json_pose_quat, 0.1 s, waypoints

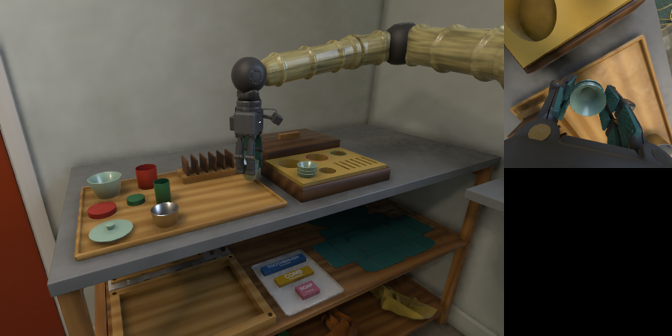R 688 -318 74, 0 0 -100, -8 100 0, 51. Camera 380 364 349, 38 -86 -36, -92 -40 -1
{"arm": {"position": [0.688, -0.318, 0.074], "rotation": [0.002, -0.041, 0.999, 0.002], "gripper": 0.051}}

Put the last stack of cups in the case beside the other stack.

{"arm": {"position": [0.638, -0.340, 0.121], "rotation": [0.003, 0.041, 0.999, 0.002], "gripper": 0.047}}
